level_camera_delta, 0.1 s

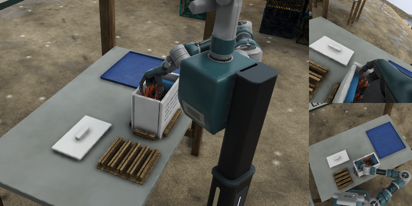R 16 832 1249, -8 98 -17, -89 0 45, 46, tips 15 4 125, 21 89 126, 6 41 64, -10 37 60, -21 38 55. Base. Camera 1063, 2 58 81, 100 -4 0

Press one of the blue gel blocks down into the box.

R501523499494509502501t500500500i500500500m500501501r500500499l500500501 B500500500
